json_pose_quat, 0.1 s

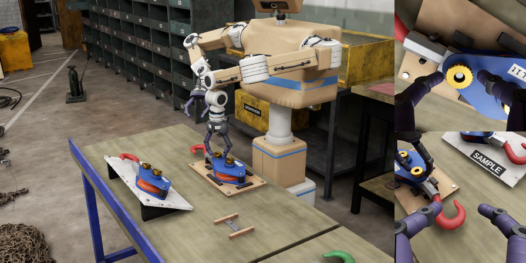R 340 -161 171, 55 61 -57, 74 -67 0, 46, tips 0 -31 146, 0 31 147. L 359 52 76, 0 0 -100, -52 85 0, 43, tips 0 30 146, 0 -30 147. Base. Camera 1148 1406 807, -43 -82 -37, -88 47 -4
{"right": {"position": [0.340, -0.161, 0.171], "rotation": [0.188, -0.810, -0.359, -0.424], "gripper": 0.046, "thumb": [0.000, -0.031, 0.146], "index": [0.000, 0.031, 0.147]}, "left": {"position": [0.359, 0.052, 0.076], "rotation": [0.001, 0.271, -0.963, 0.001], "gripper": 0.043, "thumb": [0.000, 0.030, 0.146], "index": [0.000, -0.030, 0.147]}, "base": [0.000, 0.000, 0.000]}

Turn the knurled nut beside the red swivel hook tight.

{"right": {"position": [0.340, -0.162, 0.172], "rotation": [0.188, -0.810, -0.358, -0.425]}, "left": {"position": [0.359, 0.051, 0.076], "rotation": [0.000, 0.503, -0.864, 0.001]}}
